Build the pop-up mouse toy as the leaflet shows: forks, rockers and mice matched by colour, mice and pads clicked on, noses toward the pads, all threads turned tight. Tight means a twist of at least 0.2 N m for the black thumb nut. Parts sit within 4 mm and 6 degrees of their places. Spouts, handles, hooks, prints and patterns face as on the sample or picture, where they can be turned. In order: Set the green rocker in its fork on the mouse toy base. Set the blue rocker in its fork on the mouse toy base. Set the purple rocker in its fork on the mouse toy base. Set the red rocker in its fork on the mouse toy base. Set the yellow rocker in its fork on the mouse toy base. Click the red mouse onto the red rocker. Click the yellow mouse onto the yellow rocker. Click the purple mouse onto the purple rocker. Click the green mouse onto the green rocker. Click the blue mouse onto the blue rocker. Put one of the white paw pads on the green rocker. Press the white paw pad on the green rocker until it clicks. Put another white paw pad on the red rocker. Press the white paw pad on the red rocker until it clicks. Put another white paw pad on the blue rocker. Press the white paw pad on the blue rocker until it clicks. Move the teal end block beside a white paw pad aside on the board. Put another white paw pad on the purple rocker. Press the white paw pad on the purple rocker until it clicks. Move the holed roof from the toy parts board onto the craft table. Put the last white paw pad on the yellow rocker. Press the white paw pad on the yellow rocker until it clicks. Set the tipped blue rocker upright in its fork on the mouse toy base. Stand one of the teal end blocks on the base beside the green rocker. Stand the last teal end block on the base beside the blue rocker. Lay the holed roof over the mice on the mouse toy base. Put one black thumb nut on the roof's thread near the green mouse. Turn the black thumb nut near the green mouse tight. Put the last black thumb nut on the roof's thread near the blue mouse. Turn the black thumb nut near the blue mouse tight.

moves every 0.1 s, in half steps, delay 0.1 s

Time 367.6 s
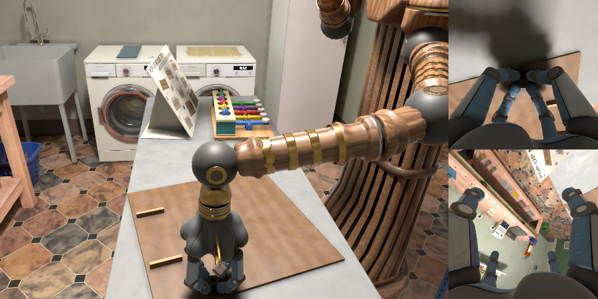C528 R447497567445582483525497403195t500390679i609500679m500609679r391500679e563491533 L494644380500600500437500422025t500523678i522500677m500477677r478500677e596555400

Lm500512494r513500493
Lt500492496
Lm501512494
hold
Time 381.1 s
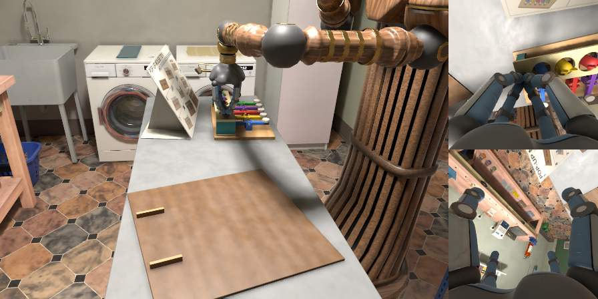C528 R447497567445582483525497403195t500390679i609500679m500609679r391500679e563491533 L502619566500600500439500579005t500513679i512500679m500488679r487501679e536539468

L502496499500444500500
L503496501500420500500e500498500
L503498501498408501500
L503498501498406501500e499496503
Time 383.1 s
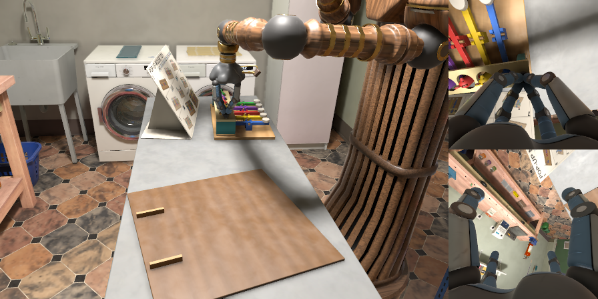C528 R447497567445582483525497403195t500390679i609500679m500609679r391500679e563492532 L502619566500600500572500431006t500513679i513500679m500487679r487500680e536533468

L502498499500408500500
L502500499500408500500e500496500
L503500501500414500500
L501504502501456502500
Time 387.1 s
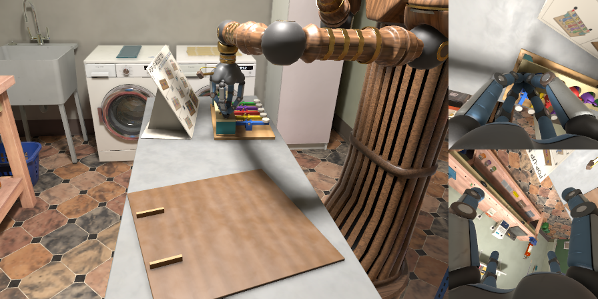C528 R447497567445582483525497403195t500390679i609500679m500609679r391500679e563491532 L502619566500600500403500523006t500513679i513500679m500487680r487500679e535537468

L500498500500406500500
L503500501500408500500e500498500
L503502501500408500500
L502498499498406501500e499498503
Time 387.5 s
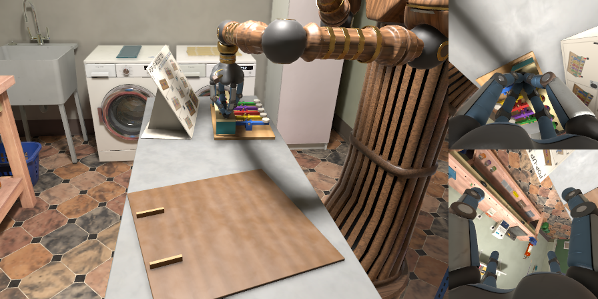C528 R447497567445582483525497403195t500390679i609500679m500609679r391500679e563491532 L502619565500600500412500453006t500513679i513500679m500487680r487500679e536536468

L502498499498406501500e499496503
L503498501500408500500e501492502
L504500503500408500500
L501498502500408500500
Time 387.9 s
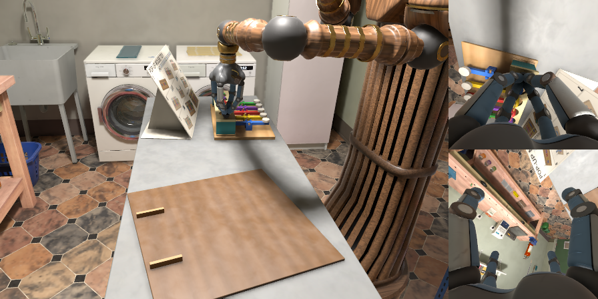C528 R447497567445582483525497403195t500390679i609500679m500609679r391500679e563491532 L502619565500600500465500406006t500513679i513500679m500487680r487500679e536535468

L501498502500408500500e500494500
L503500501500406500500
L503498501500406500500e500496500
L502500499500408500500
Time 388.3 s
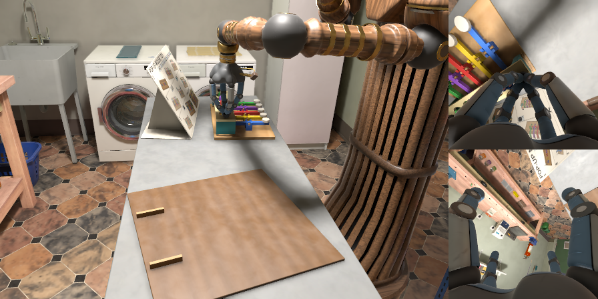C528 R447497567445582483525497403195t500390679i609500679m500609679r391500679e563491532 L502619566500600500535500406006t500513679i513500679m500487680r487500679e536533468

L502498499500408500500e501492502
L503500501500406500500
L501498502501408502500
L503498501500408500500e499496503
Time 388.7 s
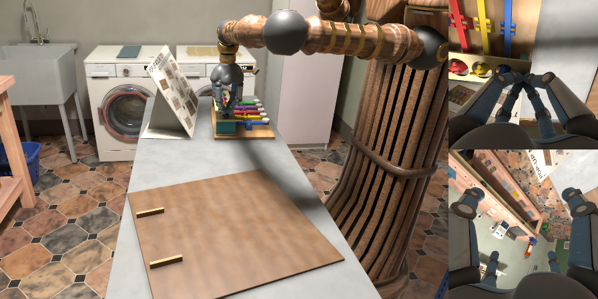C528 R447497567445582483525497403195t500390679i609500679m500609679r391500679e563492533 L502619565500600500588500453006t500513679i513500679m500487680r487500679e536531469

L503498501500406500500
L503500501500414500500e500490504
L503508501500458500500
L501512502500510500500
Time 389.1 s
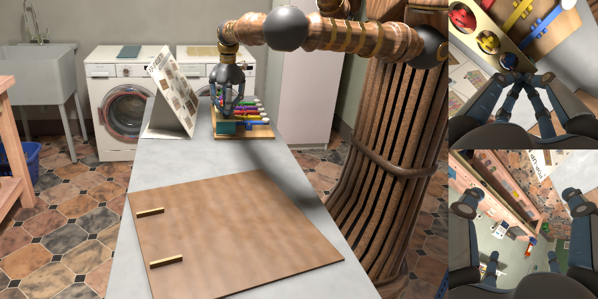C528 R447497567445582483525497403195t500390679i609500679m500609679r391500679e563491532 L502619565500600500599500515006t500513679i513500679m500487680r487500679e536529469

L503512501500554500500
L503512501500582500500e498522496
L503512501500594500500e498520496
L503512501499596498500m500501499e498516501
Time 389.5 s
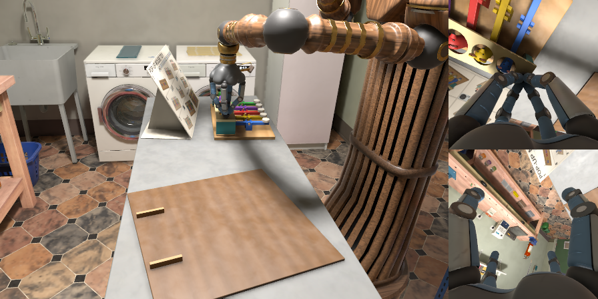C528 R447496567445582483525497403195t500390679i609500679m500609679r391500679e563491532 L502619565500600500596500472006t500513679i512500679m500488679r487500679e536531469

L503512501499596498500r502500499e498518501
L503512501500596500500t500498499i499500499e499518498
L503512501500596500500e499516498
L503510501500596500500m500501500e498516501
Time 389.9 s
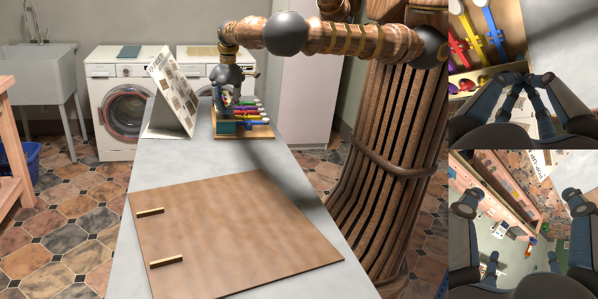C528 R447497567445582483525497403195t500390679i609500679m500609679r391500679e563492533 L502619565500600500553500415006t500513679i512500679m500487679r487500679e536532469

L503510501499596498500e497522499
L503510501500594500500t500498499i499500500r502500499e498518501
L502510499500594500500e499516498
L504510498498596501500t500497499m500501500r501500500e498518501
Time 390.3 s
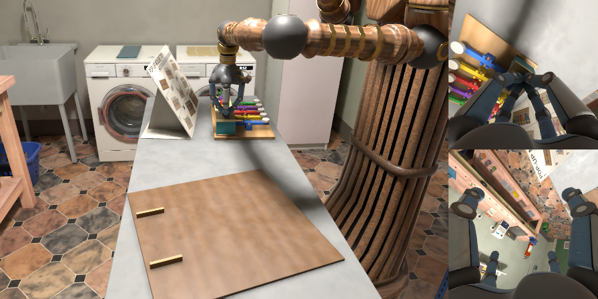C528 R447497567445582483525497403195t500390679i609500679m500609679r391500679e563491532 L502619566500600500493500400006t500513679i513500679m500488679r488500679e536534468

L502510499498596501500t500498499e498516501
L502510499500596500500e499514498
L502510499500596500500t500499499e499510503
L502510499498594501500e499510503
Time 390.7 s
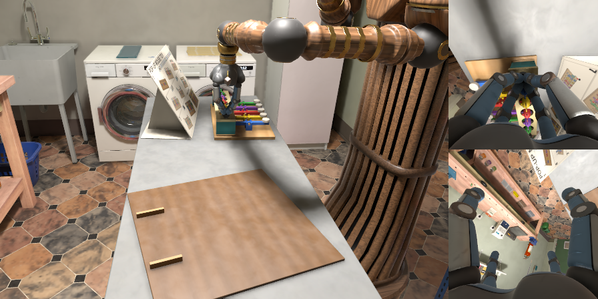C528 R447496567445582483525497403195t500390679i609500679m500609679r391500679e563491532 L502619566500600501429500430006t500513679i512500679m500488679r488500679e536536468

L502510499498594501500m500502500e498516501
L502510499498596501500e498514501
L501510497500596500500r501499500e500510500
L499510498500596500500e500512500
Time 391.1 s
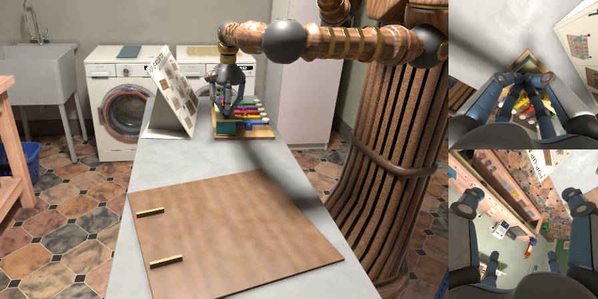C528 R447497567445582483525497403195t500390679i609500679m500609679r391500679e563491532 L502619566500600500400500503005t500513679i512500679m500488679r488501679e536536468

L499510498500596500500e499516498
L500512500498594501500m501501499e498514501
L500512500499590503500e499514498
L500512500501560502500e501508497
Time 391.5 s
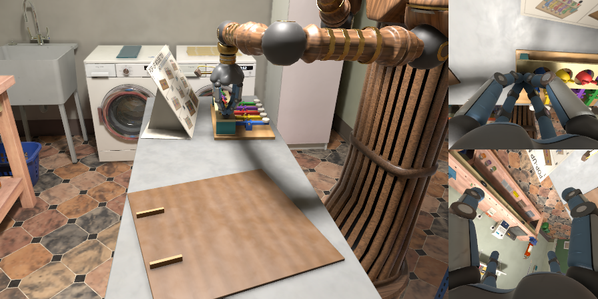C528 R447496567445582483525497403195t500390679i609500679m500609679r391500679e563491533 L502619566500600500426500567006t500513679i512500679m500488679r488500679e535537468

Le500506500
hold
L499510498500502500500m500501500
Li499501500
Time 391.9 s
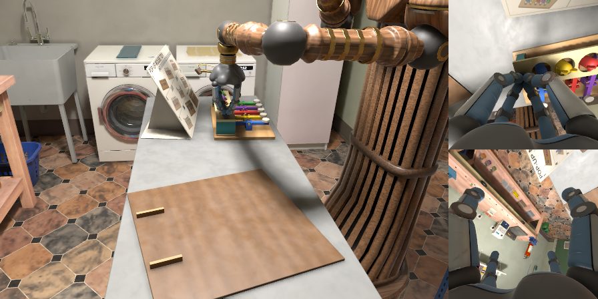C528 R447496567445582483525497403195t500390679i609500679m500609679r391500679e563491533 L502619566500600500439500579006t500513679i512499679m500487679r488500679e536537468

hold
L502510499498500501500
L502504499498486501500r501500499
L500498500500470500500
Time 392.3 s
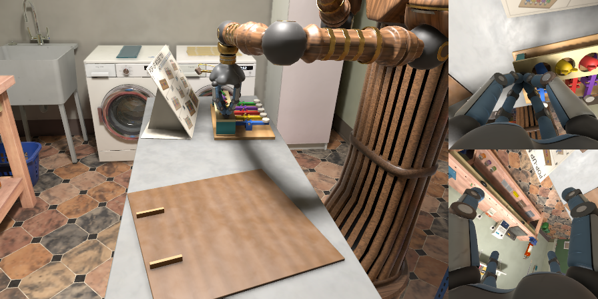C528 R447497567445582483525497403195t500390679i609500679m500609679r391500679e563492533 L502619566500600500439500579006t500513679i512500679m500488679r488500679e536537468

L500496500500444500500
L502496499498420501500r501500500e500498500
L504498500499410503500e500494500
L504498500501408502500e500496500
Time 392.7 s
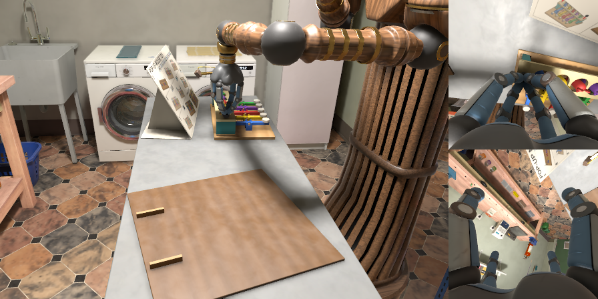C528 R447497567445582483525497403195t500390679i609500679m500609679r391500679e563491532 L502619565500600500408500540006t500513679i512500679m500487680r487500679e536537468

L503498501500406500500
L501498502500406500500e499500503
L501500502500408500500e500492504
L503500501500408500500
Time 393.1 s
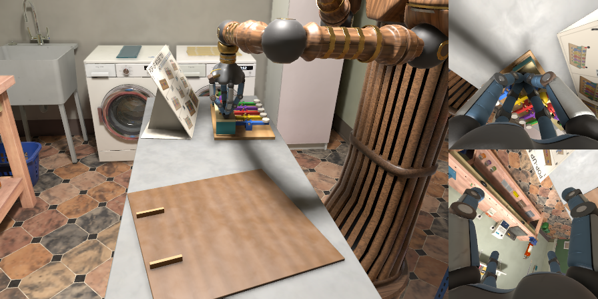C528 R447496567445582483525497403195t500390679i609500679m500609679r391500679e563491532 L502619565500600500405500469006t500513679i512500679m500487680r487500680e536536468

L503498501500408500500e500498500
L503498501500406500500
L503500501500406500500e499498503
L503500501500408500500
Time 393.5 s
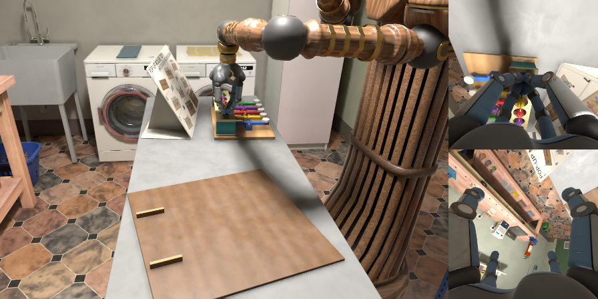C528 R447496567445582483525497403195t500390679i609500679m500609679r391500679e563491532 L502619565500600500449500414006t500513679i512500679m500487680r487500680e536534468

L500498500500408500500e501492502
L502500499500408500500
L503498501500408500500e499498503
L503498501500406500500
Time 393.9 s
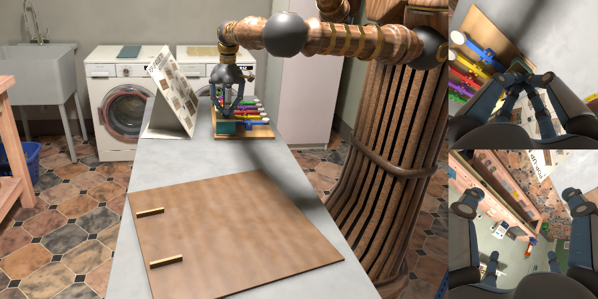C528 R447497567445582483525497403195t500390679i609500679m500609679r391500679e563492533 L502619565500600500517500402006t500513679i513500680m500487680r487500680e536533468

L501498502500406500500e499496503
L501500502500408500500e500490504
L503498501500408500500
L503498501500408500500e501494502
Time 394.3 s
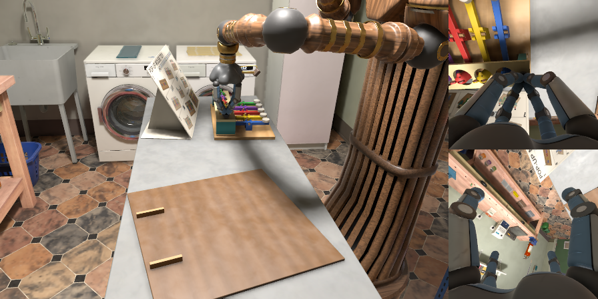C528 R447497567445582483525497403195t500390679i609500679m500609679r391500679e563491532 L502619565500600500578500437006t500513679i513500680m500487680r487500680e536530469

L502498499500406500500
L503498501500406500500e500496500
L503500501501414502500
L503506501501458502500
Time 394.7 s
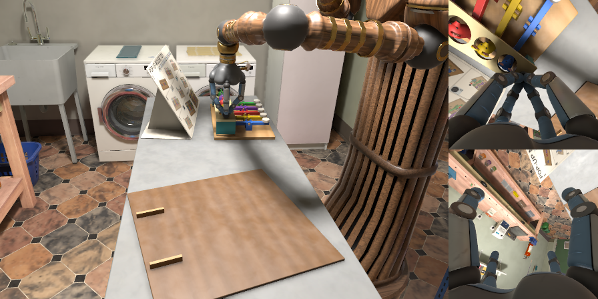C528 R447496567445582483525497403195t500390679i609500679m500609679r391500679e563491532 L502619565500600500600500504006t500513679i513500680m500487680r487500680e536529469

L503512501500510500500e499506503
L503512501500554500500e497512504
L503512501500582500500e497522499
L502512499499594498500r501499499e497524499
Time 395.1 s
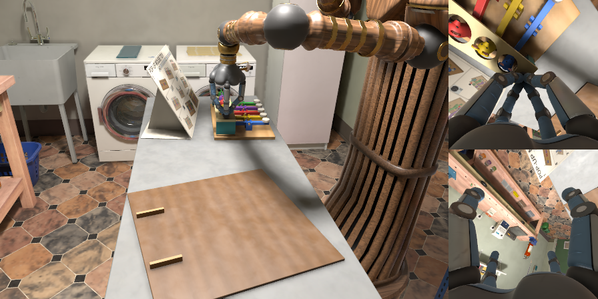C528 R447496567445582483525497403195t500390679i609500679m500609679r391500679e563491532 L502619565499600500599501489006t500513679i512500679m500488679r488500679e536528469

L502512499499596498500i499500499e498518501
L503512501500596500500m501501499e498516501
L502512499498596501500e497522499
L502510499497596499500t500498500e497522499
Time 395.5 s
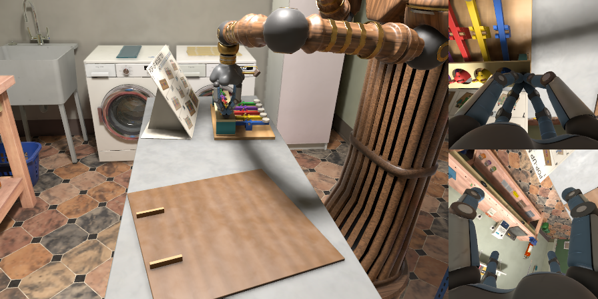C528 R447497567445582483525497403195t500390679i609500679m500609679r391500679e563492533 L502619566500600500567501426006t500513679i512500679m500488679r488500679e536531469

L502510499499596498500r501500500e498516501
L502510499500594500500e499516498
L503510501500594500500i499500500m501502499e499516498
L503510501500596500500t500498499m500501500e498516501
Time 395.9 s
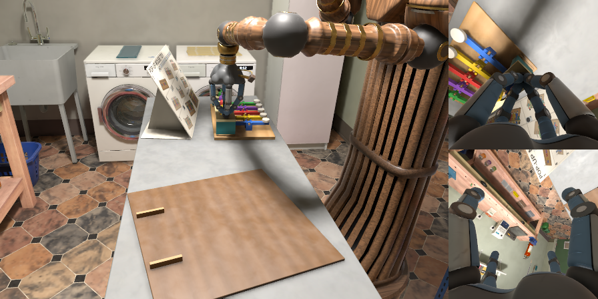C528 R447497567445582483525497403195t500390679i609500679m500609679r391500679e563492532 L502619565500600500511500401005t500512679i513500679m500487679r488500679e536533468

L503510501500596500500e498516501
L503510501500596500500e498516501
L503512501500596500500e498516501
L502512499500594500500e498516501
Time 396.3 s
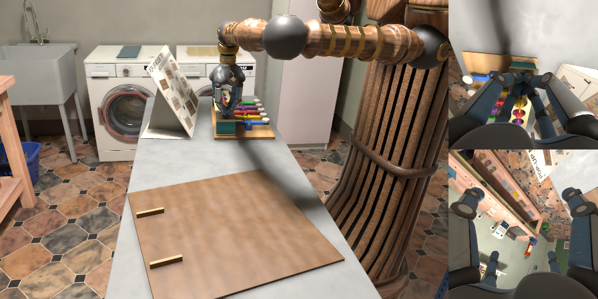C528 R447497567445582483525497403195t500390679i609500679m500609679r391500679e563491532 L502619566500600500436500424005t500512679i512500679m500487679r488500679e536534468

L502512499500594500500m500501500e498518501
L502512499500596500500i499501500e498518501
L502512499498596501500m500502500e499512503
L502512499498596501500e499510503
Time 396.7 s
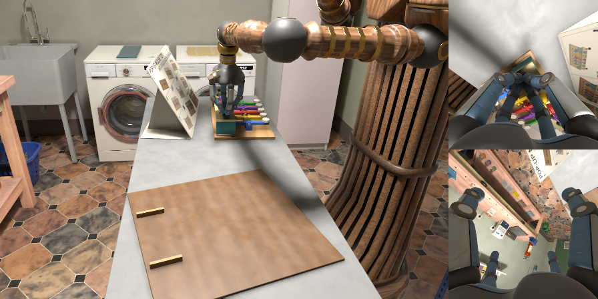C528 R447496567445582483525497403195t500390679i609500679m500609679r391500679e563491532 L502620566500600500401500485005t500512679i512500679m500487679r488500679e536536468

L502512499500596500500t500498498e499516498
L502512499500594500500t500497498m501502499e499514498
L502512499500594500500e499516498
L500512500500592500500t500499500e500512500
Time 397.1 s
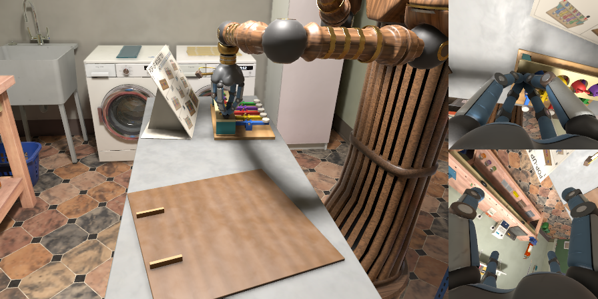C528 R447497567445582483525497403195t500390679i609500679m500609679r391500679e563491532 L502620565500600500415500553004t500512679i512500679m500488679r488500679e536536468

L500512500500560500500m501501500e500508500
Le500510500
L502512499500504500500m501500500
hold
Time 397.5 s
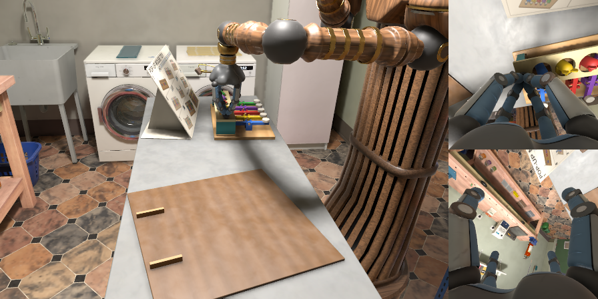C528 R447496567445582483525497403195t500390679i609500679m500609679r391500679e563492533 L502620565500600500439500579004t500512679i512500679m500488679r488500679e536537468

L500510500500500500500
L502504499500488500500
L502498499500470500500
L502496499500444500500
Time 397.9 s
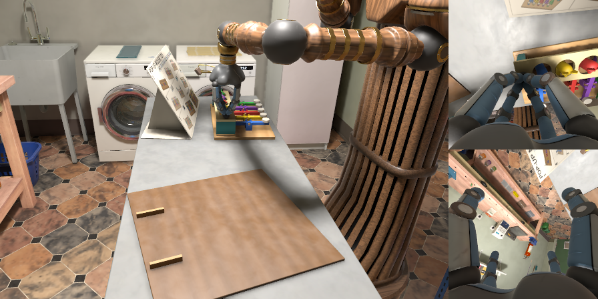C528 R447497567445582483525497403195t500390679i609500679m500609679r391500679e563492533 L502620565500600500436500577005t500512679i512500679m500488679r488500679e536537468

L503496501500420500500i499500499e499494503
L503496501498408501500m500501499
L503498501498406501500
L503500501500408500500e500500500
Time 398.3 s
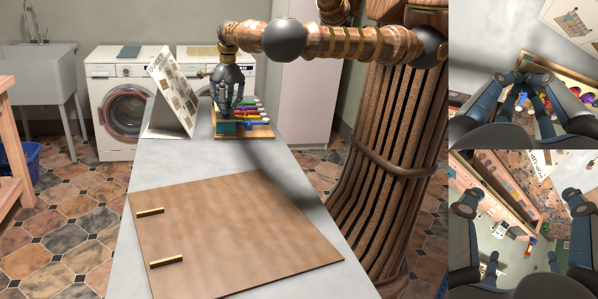C528 R447496567445582483525497403195t500390679i609500679m500609679r391500679e563491532 L502619565500600500402500522006t500513679i513500679m500487679r487500679e536535468

L501498502500408500500
L501498502500408500500i499500500e499496503
L503500501500406500500
L503500501500406500500e501492502
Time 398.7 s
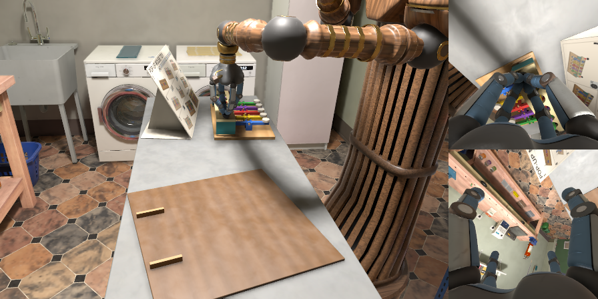C528 R447496567445582483525497403195t500390679i609500679m500609679r391500679e563491532 L502619565500600500412500453006t500513679i513500679m500487679r487500679e536535468

L503500501500408500500
L502498499498408501500
L502498499500408500500e499496503
L503500501500408500500
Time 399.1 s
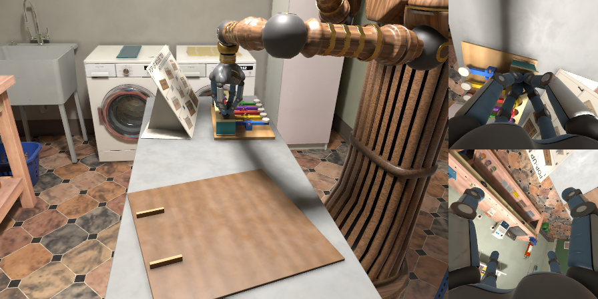C528 R447497567445582483525497403195t500390679i609500679m500609679r391500679e563492533 L502619565500600500465500406006t500513679i513500680m500487679r487500679e536533468

L501498502500406500500e499496503
L503498501500406500500
L503498501500408500500e501490502
L503500501500408500500
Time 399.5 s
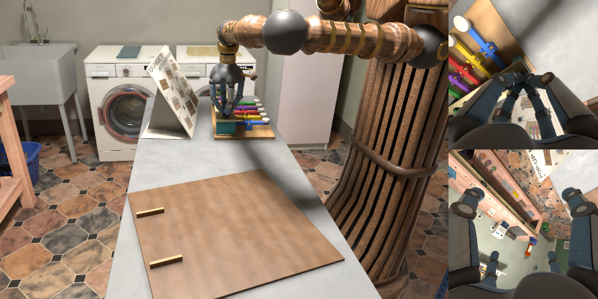C528 R447497567445582483525497403195t500390679i609500679m500609679r391500679e563491532 L502619565500600500535500406006t500513679i513500680m500487679r487500679e536531469

L503498501500408500500e500492504
L501498502500406500500
L501498502500406500500e500492504
L503500501500408500500
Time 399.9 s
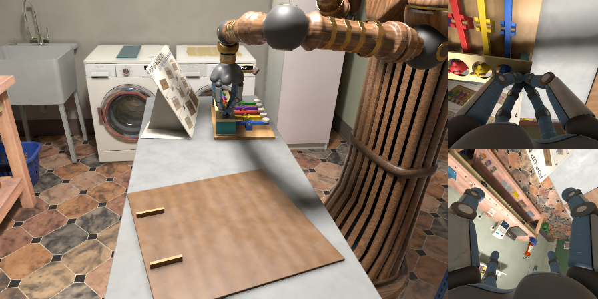C528 R447497567445582483525497403195t500390679i609500679m500609679r391500679e563491532 L502619565500600500588500453006t500513679i513500680m500487679r487500679e536529469

L503500501500408500500
L503500501500414500500e500496500
L502506499500458500500
L502512499501510502500
